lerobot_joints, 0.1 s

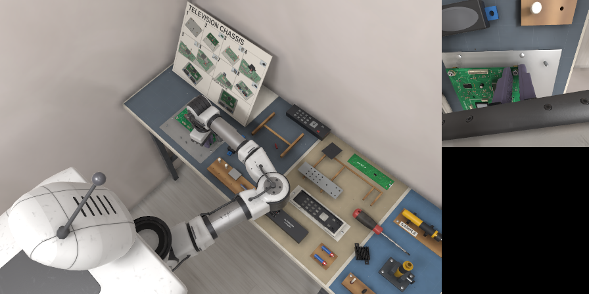R joints 25 92 -88 112 -87 91 165, 637 237 28, 0 0 -100, -98 -19 0, 12. Torso joints 528. Base. Camera 245 -395 1282, 28 41 -87, 70 -71 -10
{"j1.pos": 25.0, "j2.pos": 92.1, "j3.pos": -87.8, "j4.pos": 111.6, "j5.pos": -87.1, "j6.pos": 91.4, "j7.pos": 165.4, "grip.pos": 11, "t1.pos": 528.3, "forward.pos": 0.0, "left.pos": 0.0, "turn_left.pos": 0.0}

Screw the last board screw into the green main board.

{"j1.pos": 25.0, "j2.pos": 92.5, "j3.pos": -87.2, "j4.pos": 111.6, "j5.pos": -86.5, "j6.pos": 91.8, "j7.pos": 165.3, "grip.pos": 21, "t1.pos": 528.4, "forward.pos": 0.0, "left.pos": 0.0, "turn_left.pos": 0.0}
